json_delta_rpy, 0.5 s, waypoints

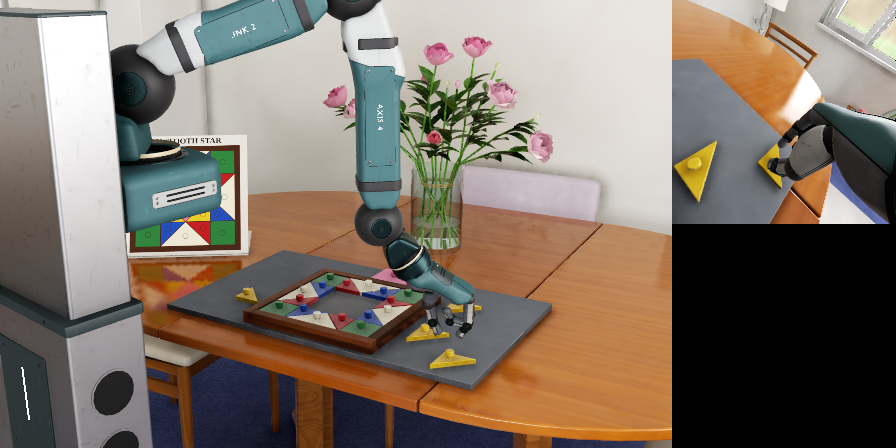R 432 -306 772, 22 16 -96, 45 -89 -4, 11, tips 15 28 124, 15 65 126, 7 44 74. Base. Camera -628 -1034 1338, 70 65 -29, 68 -73 -1

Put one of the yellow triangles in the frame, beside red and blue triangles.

{"arm": {"position": {"x": -1.6, "y": -3.0, "z": -27.4}, "rotation": {"roll": -1.8, "pitch": -0.9, "yaw": 0.9}, "grip": 0.12, "thumb": {"thumb_x": 0.2, "thumb_y": 0.1, "thumb_z": 0.1}, "index": {"index_x": -0.1, "index_y": 0.3, "index_z": 0.1}, "middle": {"middle_x": 0.0, "middle_y": 0.0, "middle_z": 0.1}}, "base": {"forward": 0.3, "left": 0.0, "turn_left": 0.0}}
